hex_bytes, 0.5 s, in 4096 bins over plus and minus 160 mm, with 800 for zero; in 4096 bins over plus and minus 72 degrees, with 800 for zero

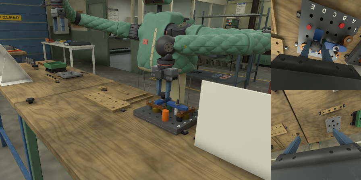R -487 20 1319, 0 100 0, -64 0 77, 110. L 127 283 824, 0 100 0, 71 0 -70, 36. Base. Camera 382, 0 31 95, 100 -1 0

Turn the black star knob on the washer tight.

8047FE8028008008000008037FD801801802822931800800800
